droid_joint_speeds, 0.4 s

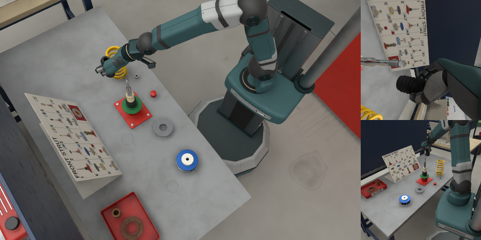R joints 48 17 108 4 -54, 459 -464 316, -8 -64 -77, 99 -12 0, 37, tips 15 18 124, 21 70 125, 4 70 125. Torso joints 576. Base. Camera 825 138 1372, -33 -21 -92, -64 77 6

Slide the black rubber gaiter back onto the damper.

[-0.15, -0.50, 0.12, 0.37, -0.01, 0.77, 0.000, 0.000, 0.000, 0.000, 0.000, 0.000, 0.000, 0.000, 0.000, 0.000, 0.000, 0.000, 0.000]
